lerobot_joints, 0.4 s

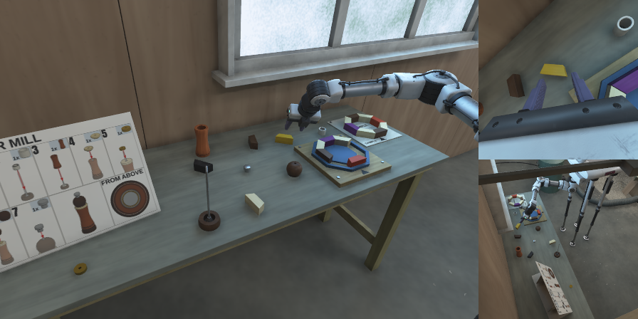R joints 31 98 -96 91 65 -78 -84, 895 98 92, 52 -17 -84, -49 -86 -13, 50. Torso joints 558. Base. Camera 197 846 617, 68 -47 -57, -56 -83 2
{"j1.pos": 30.9, "j2.pos": 98.5, "j3.pos": -95.5, "j4.pos": 90.8, "j5.pos": 65.4, "j6.pos": -78.4, "j7.pos": -83.9, "grip.pos": 45, "t1.pos": 558.5, "forward.pos": 0.0, "left.pos": 0.0, "turn_left.pos": 0.0}

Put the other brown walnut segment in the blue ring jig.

{"j1.pos": 13.4, "j2.pos": 97.8, "j3.pos": -97.5, "j4.pos": 70.0, "j5.pos": 67.4, "j6.pos": -79.1, "j7.pos": -92.1, "grip.pos": 45, "t1.pos": 558.3, "forward.pos": 0.1, "left.pos": 0.2, "turn_left.pos": 0.0}
